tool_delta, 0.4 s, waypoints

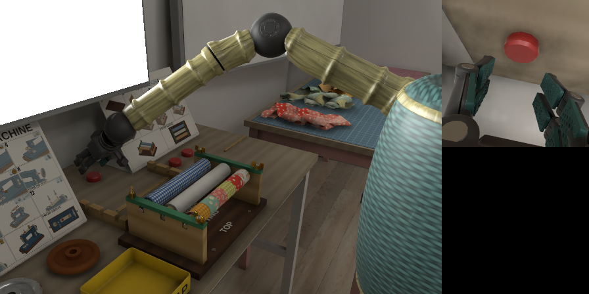R -387 590 1151, -55 71 44, -63 0 -78, 64. Base. Camera 1394, 2 41 91, 100 -4 0

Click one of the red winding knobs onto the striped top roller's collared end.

R519496526496500496500 B500500500
